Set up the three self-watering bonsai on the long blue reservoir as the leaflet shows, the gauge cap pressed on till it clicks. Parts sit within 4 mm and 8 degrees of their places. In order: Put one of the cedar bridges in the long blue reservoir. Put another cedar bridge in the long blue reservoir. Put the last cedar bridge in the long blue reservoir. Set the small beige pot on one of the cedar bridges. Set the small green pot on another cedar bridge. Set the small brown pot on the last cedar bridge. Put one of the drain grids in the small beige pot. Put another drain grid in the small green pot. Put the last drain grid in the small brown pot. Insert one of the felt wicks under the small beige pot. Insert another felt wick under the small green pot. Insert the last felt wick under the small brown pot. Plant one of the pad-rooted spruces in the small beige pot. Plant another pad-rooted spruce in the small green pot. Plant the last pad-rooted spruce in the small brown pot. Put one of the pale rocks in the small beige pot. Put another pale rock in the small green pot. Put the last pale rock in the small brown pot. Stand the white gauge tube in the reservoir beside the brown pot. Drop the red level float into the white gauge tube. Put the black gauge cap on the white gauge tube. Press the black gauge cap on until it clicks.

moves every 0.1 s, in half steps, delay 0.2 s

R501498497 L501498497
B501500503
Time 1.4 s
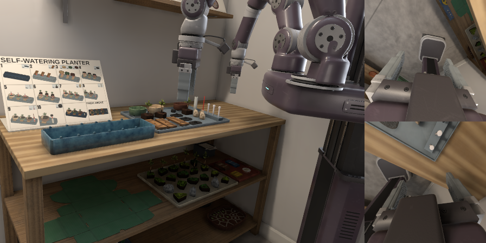C515 R569549591500600500518500598094e581432556 L503531433499600500518500598094e544419422

B502501511
R501498497 L501500497 B505502521
B507503531
B509504541
B511505550
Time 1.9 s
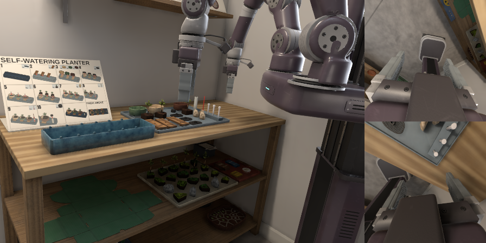C515 R561549589500600500514500599094e576432555 L503531428499600500514500599094e544419420

B513505557
B515506564
B516507569
B516507573
B517507577
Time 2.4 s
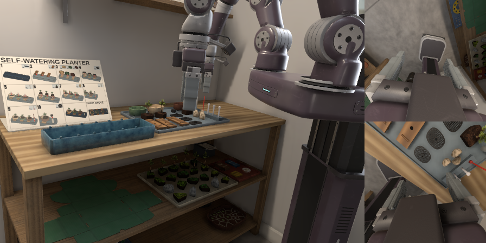C515 R522549573500600500489500599094e544432542 L504531402499600500489500599094e546419403

B517508578
B517508578
B517507576
B517507573
B516507569
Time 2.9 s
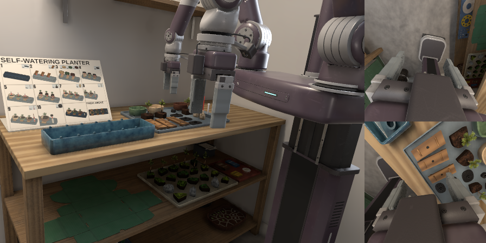C515 R482549540500600500461500592094e512432517 L515531372499600500461500592094e555419386

B514506563
B512505556
B511504547
B509504538
B506503529
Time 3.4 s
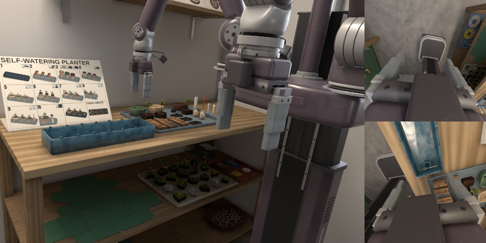C515 R459549510500600500442500581094e495432496 L528531353499600500442500581094e563419376

B504502519
B502500509
hold
hold
hold
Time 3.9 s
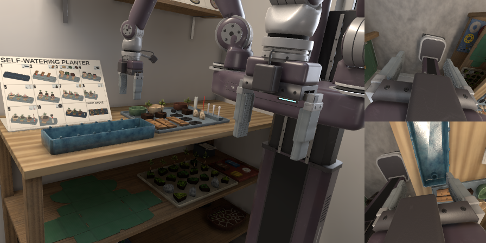C515 R453549497500600500435500576094e488432484 L534531346499600500435500576094e568419371

hold
hold
hold
hold
hold
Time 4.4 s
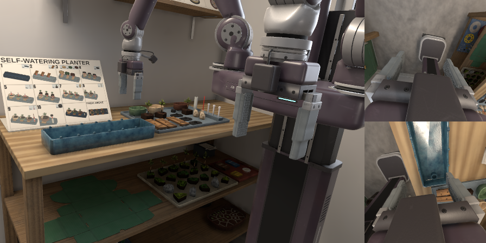C515 R453549498500600500436500576094e488432485 L533531347499600500436500576094e567419371

E489502
E465505
E433509
E401514
E376518
E359520
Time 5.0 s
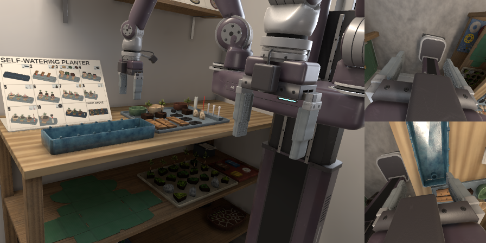C515 R453549498500600500436500576094e488432485 L533531347499600500436500576094e567419371

E353521
E358520
E374518
E400514
E433510
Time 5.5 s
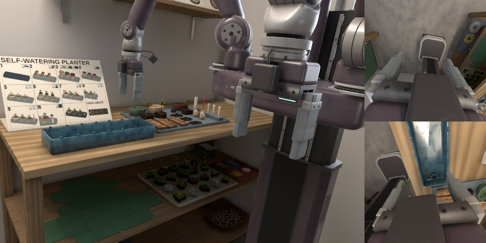C515 R453549498500600500436500576094e488432485 L533531347499600500436500576094e567419371

hold
hold
hold
hold
hold
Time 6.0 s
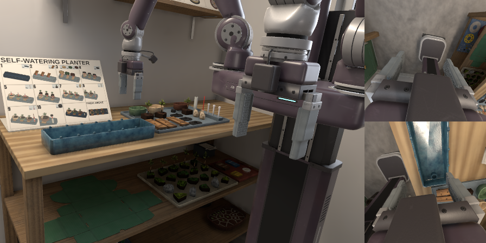C515 R453549498500600500436500576094e488432485 L533531347499600500436500576094e567419371

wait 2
R507482507500504500500
R514472517500512500460
R532492541500528500460
R549522567500542500470
R559540585500552500500
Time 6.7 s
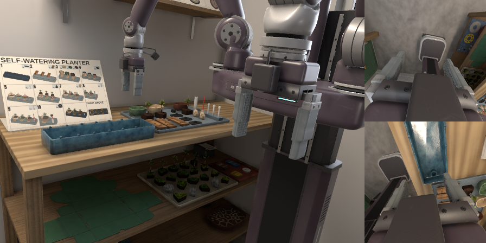C515 R455546501500600500441500581068e490430485 L533531346499600500436500576094e567419371

R565546596500560500500
R567548599503564500500
R569548601503564500500
R570546599503564500500
R570546599501564499500
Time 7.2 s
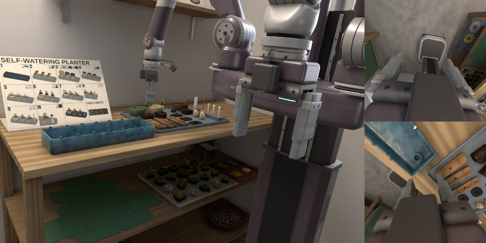C515 R472558526500600499491501600053e495437502 L533531347499600500436500576094e568419371

R569548601501564499500
R569550601503564500500
R569548601503564500500
R565546596501562499500
R555538581503550497500
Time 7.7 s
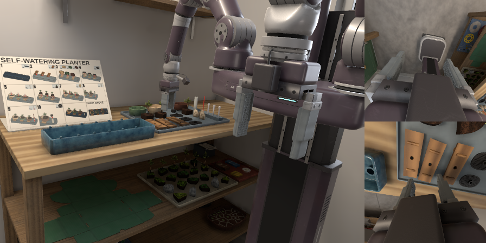C515 R491571553499600499550501587053e505450523 L534531347499600500436500576094e568419371

R541526558504536499500
R521514530503520500500
R507504507
hold
hold
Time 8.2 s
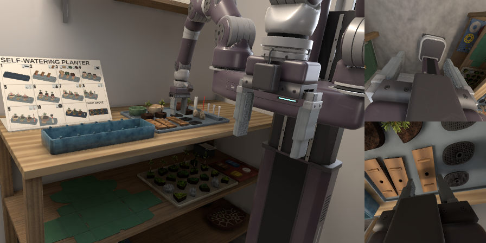C515 R502579569500600499577501564053e514462534 L534531347499600500436500576094e568419371

hold
hold
R501496499
hold
hold
hold
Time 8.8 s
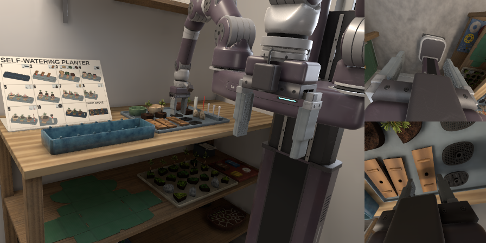C515 R502579569500600500577500564053e514462534 L534531347499600500436500576094e568419371

R501504501
R503510503
R504512504
R503514503
R503532500
R501548499
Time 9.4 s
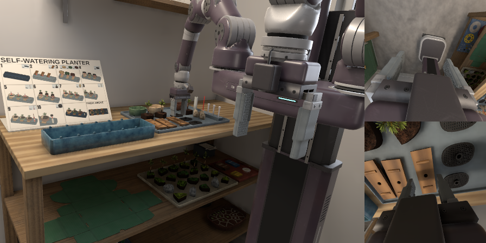C515 R502581570500600500577500564053e514464535 L534531347499600500436500576094e568419371

R500538500
R500520500
hold
hold
hold
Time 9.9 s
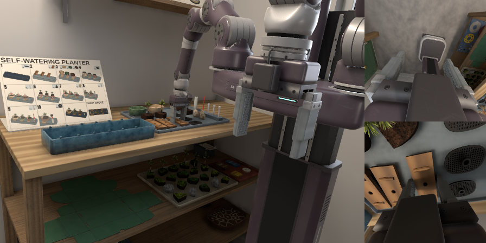C515 R502590570500600500577500564053e513472537 L534531347499600500436500576094e568419371

R501498499501500499493
hold
hold
R500498497500500500493
hold
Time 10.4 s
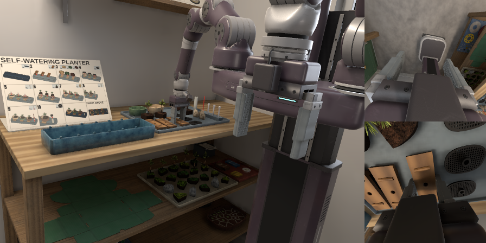C515 R502590570501600500577499564046e513472537 L534531347499600500436500576094e568419371

R501498499
hold
hold
R501474499
R499448496
R492430486
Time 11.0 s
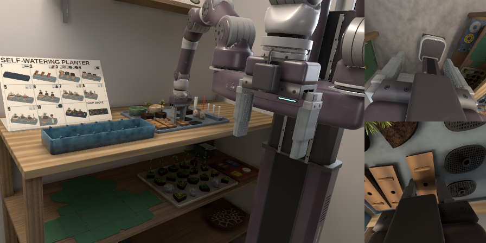C515 R502589570500600500577499564046e513470536 L534531347499600500436500576094e568419371

R478426472
R455444449
R435470429
R424488415
R420496410
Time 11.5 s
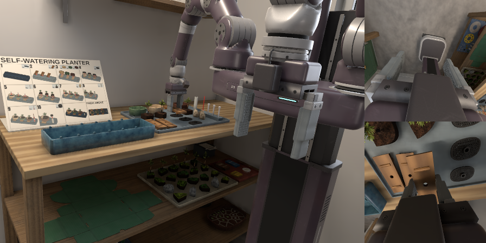C515 R493573560501600501577499564046e507455528 L534531347499600500435500576094e568419371

R420498410
R420498411
R421498409
R421498409
R420498411
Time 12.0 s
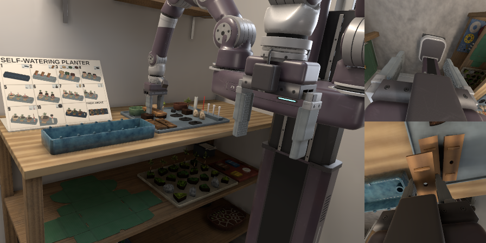C515 R472573538501600501577499564046e494453517 L534531347499600500436500576094e568419371

R420498411
R420498411
R420498411
R420498411
R420496411
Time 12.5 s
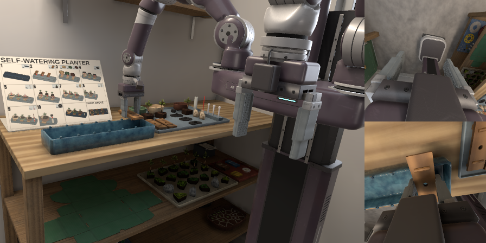C515 R450573514501600501577499564046e479453499 L533531347499600500436500576094e568419371

R420498411
R418498412
R420498411
R420496411
R420496411
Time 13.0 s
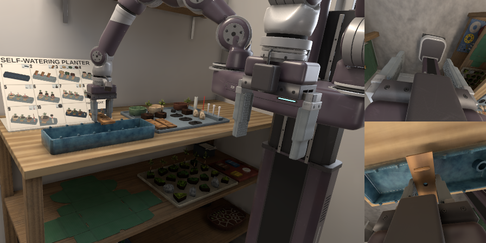C515 R425573487501600501577499564046e467460479 L533531347499600500436500576094e568419371

R424498415
R438498432
R456498450
R479498473
hold
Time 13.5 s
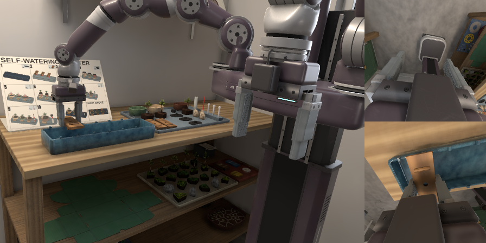C515 R407572469501600500577499564046e461470468 L533531346499600500436500576094e568419371

hold
hold
hold
hold
hold
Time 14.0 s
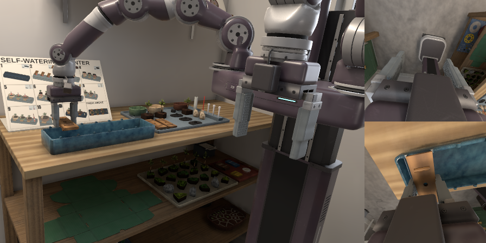C515 R406572467500600500577500564046e461472466 L534531347499600500436500576094e568419371

hold
hold
R501506501
R497518503501498501500
R497524503
R500522500
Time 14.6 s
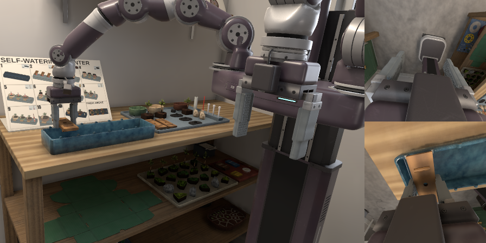C515 R405575467500600500576499565046e460475466 L534531347499600500436500576094e568419371

R501516499
R503510500499500501500
R503504500
hold
hold
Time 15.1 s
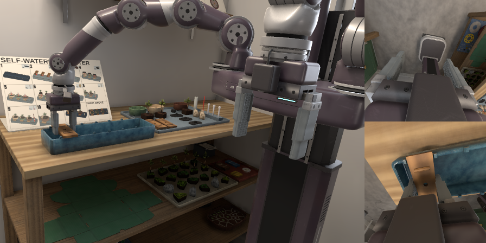C515 R405579467500600500576500565046e460478466 L533531347499600500436500576094e568419371

R503498500500500500510
R503498500500500500507
hold
hold
R503492500
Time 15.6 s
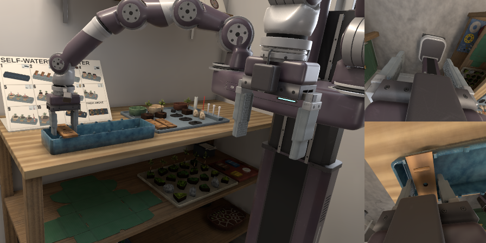C515 R405580467500600500576500565053e460479466 L533531347499600500436500576094e568419371

R503472500
R504454501
R514452511
R525462526500502500497
R544478550
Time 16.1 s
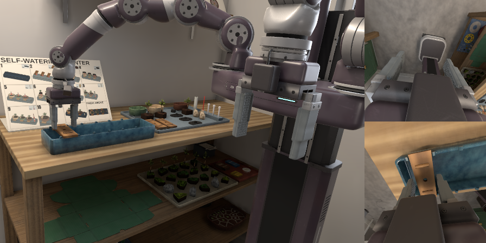C515 R405573467500600500576500565053e460474466 L533531347499600500436500576094e568419371

R562492574
R575498587500502500500
R580500592
R580500595501502499500
R580500595501504499500
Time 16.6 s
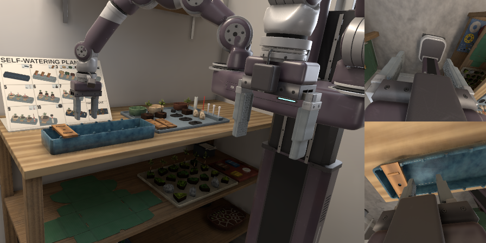C515 R420570485499600499577501564050e466461476 L533531347499600500436500576094e568419371

R582500594
R579500594501502499500
R579500594501502499500
R580500595501502499500
R580500595501502499500
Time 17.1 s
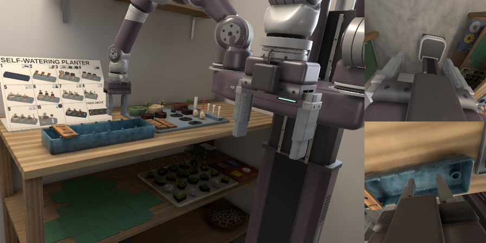C515 R441570511499600499579501562050e475454493 L533531347499600500436500576094e568419371

R580500595501504499500
R579502597
R579502597501502499500
R577500595503502500500
R577502595503502500500
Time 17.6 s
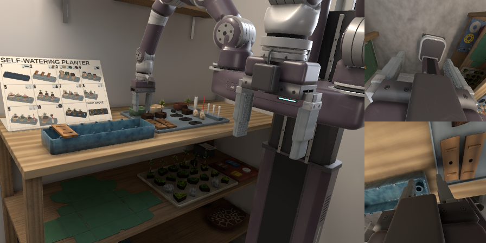C515 R463571537499600499580501560050e488453511 L534531347499600500436500576094e568419371

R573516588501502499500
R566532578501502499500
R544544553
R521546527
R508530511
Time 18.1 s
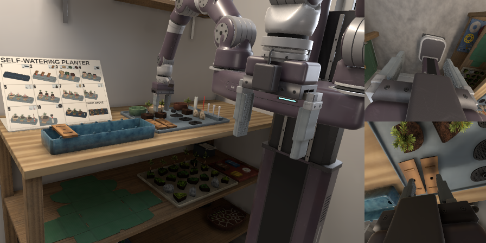C515 R482576560499600499581501558050e501458526 L534531347499600500436500576094e568419371

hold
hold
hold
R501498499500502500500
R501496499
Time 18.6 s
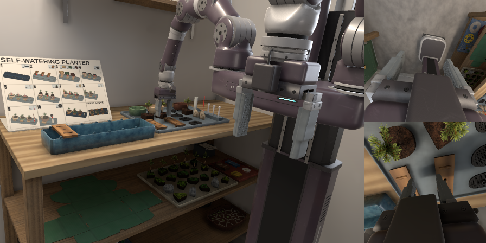C515 R484581562500600500581500558050e502465529 L534531347499600500436500576094e568419371

R506482500
R514472503500500500503
R537486509
R558508513
R559516514
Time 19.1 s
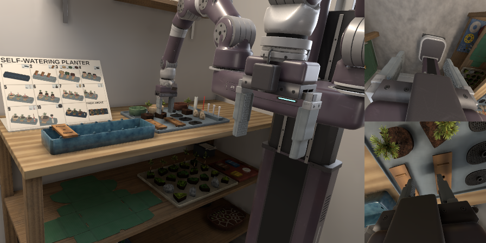C515 R486578563500600500582500558053e503462529 L534531347499600500436500576094e568419371

R551516512
R528510506
R510502499
hold
hold
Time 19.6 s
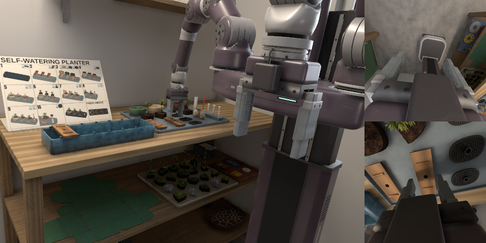C515 R498582566499600500582501558053e511464533 L534531347499600500436500576094e568419371

hold
hold
R501510501500498500500
R501522501
R503530500
R501534499
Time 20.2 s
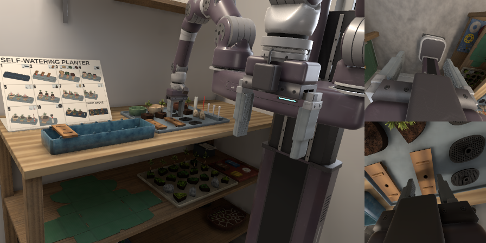C515 R498583566500600500581500558053e511465533 L534531347499600500436500576094e568419371

R501526499500500500500
R501516499
hold
hold
R500498497500500500493
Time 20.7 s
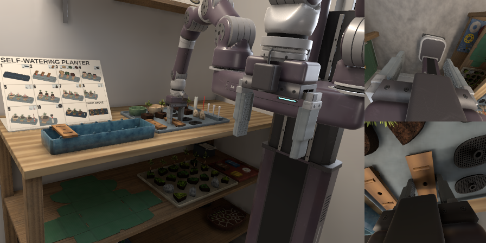C515 R498590566500600499581500558053e511472535 L534531347499600500436500576094e568419371

hold
R500498500
R500498500500500500493
R501498499
hold
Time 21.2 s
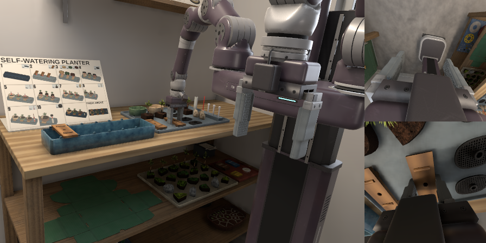C515 R498591566500600499581500558046e510472535 L534531347499600500436500576094e568419371

R501498499500500500504
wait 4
R501472499
R499444496
R489426483
R473424465500498500500
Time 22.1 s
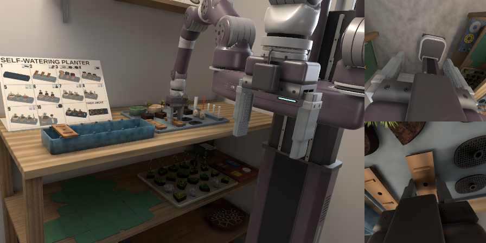C515 R498589566500600500581500558046e511470534 L534531347499600500436500576094e568419371

R451446439
R430474418499498499500
R420490408
R418496403499498501500
R420498402499496501500
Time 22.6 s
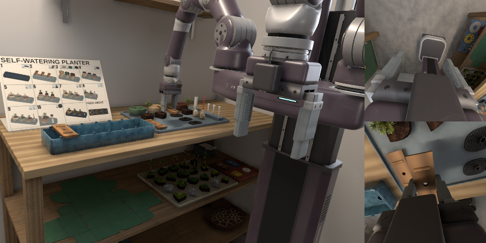C515 R485573552501600500580499560046e500454522 L534531347499600500435500576094e567419371

R420498402
R418496403499498501500e438496443 Le501500501
R417496405497498503500
R418498403497496503500
R417498402
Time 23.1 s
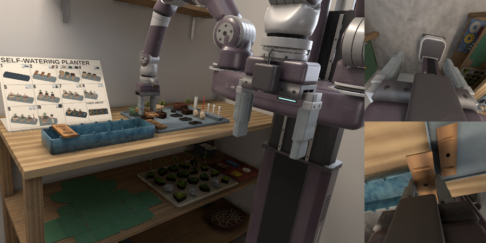C515 R464573528501600501579499561046e487452508 L534531347499600500436500576094e568419371

R417498405499498501500
R418498403499498501500
R418498403499496501500
R420496408
R437496425499498501500
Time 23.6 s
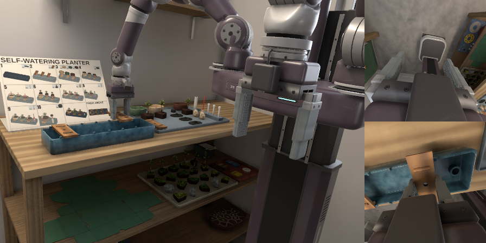C515 R441573502501600500578499563046e473454490 L533531347499600500436500576094e568419371

R456498445
R478498472
R494498491
R501498499
hold
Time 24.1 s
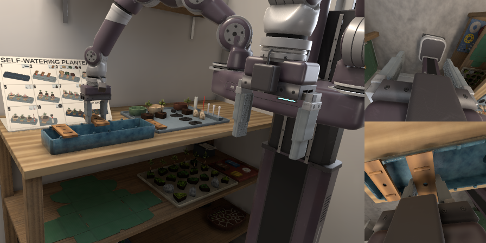C515 R426573485501600500576500565046e467459478 L533531346499600500436500576094e568419371

hold
R501508499
R501518499499500501500
R503522500
R504524501
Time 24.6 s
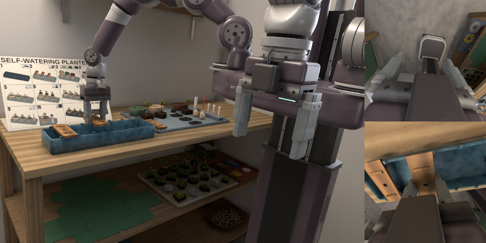C515 R426574484500600500576500565046e467460478 L533531347499600500436500576094e568419371

R503518500
R503510500
R503504500
hold
hold
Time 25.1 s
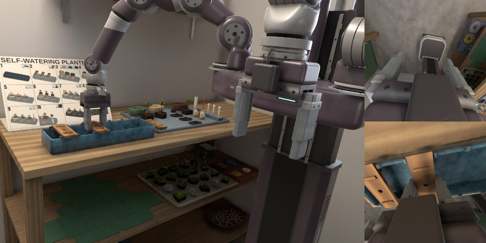C515 R426580484500600499576501565046e465465478 L533531347499600500436500576094e568419371

hold
R501498499500500500510
R501498499500500500507
R503498500
hold
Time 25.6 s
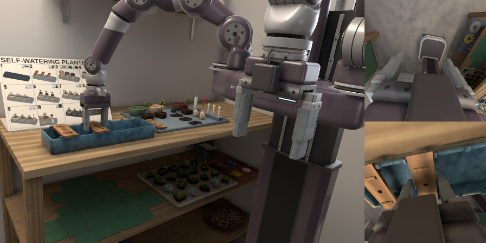C515 R425580484500600499576501564053e465465478 L533531347499600500436500576094e568419371

R503484500
R503460500
R507450507
R515456518
R528472540
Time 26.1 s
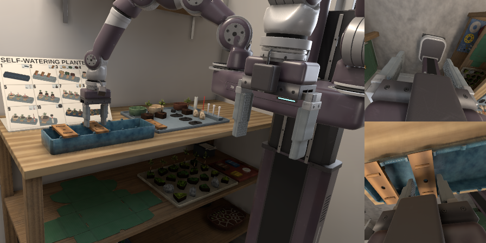C515 R426574485500600499576501565053e466462478 L533531347499600500436500576094e568419371

R545488568
R559498588
R566500598
R567500602
R567500602
